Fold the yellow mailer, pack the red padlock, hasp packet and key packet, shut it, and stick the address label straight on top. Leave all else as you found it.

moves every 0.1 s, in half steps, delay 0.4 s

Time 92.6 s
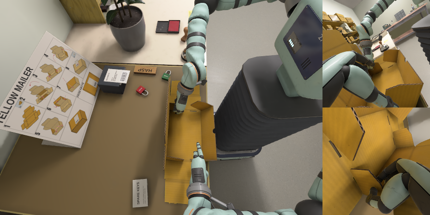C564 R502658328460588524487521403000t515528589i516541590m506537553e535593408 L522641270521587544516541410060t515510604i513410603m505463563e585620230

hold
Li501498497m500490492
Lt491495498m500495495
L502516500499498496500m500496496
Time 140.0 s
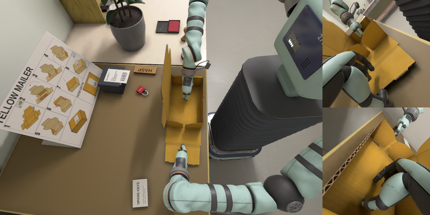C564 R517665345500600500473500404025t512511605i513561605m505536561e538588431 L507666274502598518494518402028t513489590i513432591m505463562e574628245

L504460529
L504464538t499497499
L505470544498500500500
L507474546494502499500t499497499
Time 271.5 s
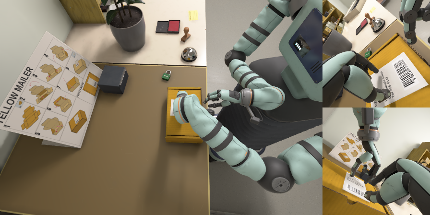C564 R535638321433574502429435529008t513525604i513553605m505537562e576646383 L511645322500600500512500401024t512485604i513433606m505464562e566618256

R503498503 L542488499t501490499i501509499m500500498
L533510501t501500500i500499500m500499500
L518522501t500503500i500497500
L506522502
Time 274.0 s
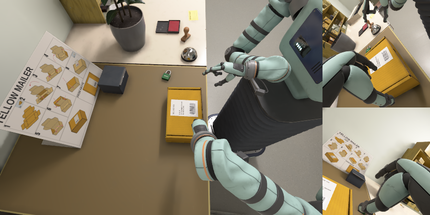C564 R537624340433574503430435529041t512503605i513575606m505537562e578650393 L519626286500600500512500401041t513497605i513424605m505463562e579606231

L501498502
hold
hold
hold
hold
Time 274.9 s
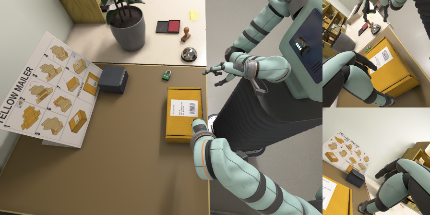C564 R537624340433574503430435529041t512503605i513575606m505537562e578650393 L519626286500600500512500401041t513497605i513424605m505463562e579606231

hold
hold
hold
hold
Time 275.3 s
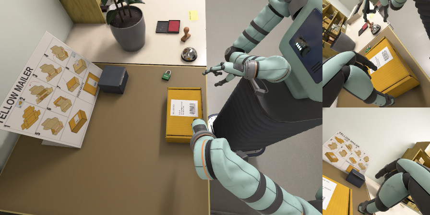C564 R537624340433574503430435529041t512503605i513575606m505537562e578650393 L519626286500600500512500401041t513497605i513424605m505463562e579606231

done
